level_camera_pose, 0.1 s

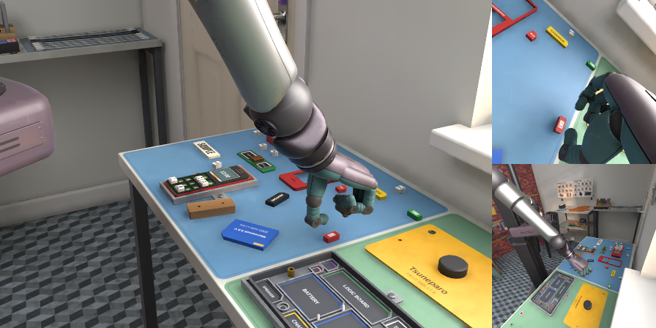R 130 419 710, 0 100 0, 86 0 51, 15, tips 17 26 107, 17 69 107, 6 43 74, -10 40 66, -22 39 59. Base. Camera 450, 0 41 91, 100 0 0
R532605427500600500586500551015t500500500i500500500m500500500r500500500l500500500 B500500500

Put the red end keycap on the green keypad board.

R532609428500600500586500551015
